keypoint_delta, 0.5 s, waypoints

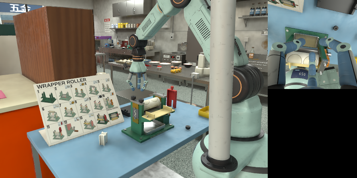R 22 294 1061, 0 100 1, 93 0 36, 38, tips 0 -27 147, 23 14 147, -23 13 147. Base. Camera 501, 0 27 96, 100 0 0

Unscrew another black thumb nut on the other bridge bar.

R473465390492500515508500482t500500500i500500500m500500500 B500500500
